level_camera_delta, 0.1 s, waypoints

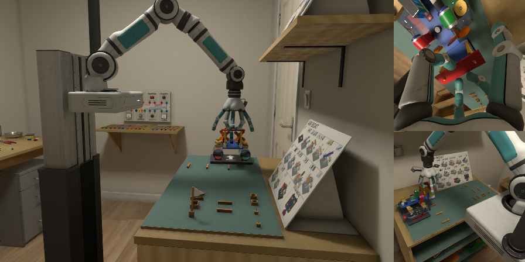R 171 192 1304, -1 100 -1, -6 -1 -100, 30, tips 0 -24 133, 90 -29 145, 14 18 134, -14 18 134, -90 -29 145. Base. Camera 1245, 0 15 99, 100 -1 0

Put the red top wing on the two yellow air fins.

R499500500500500500484t500505496i500500500m500496498r500496498l500500500 B500500500
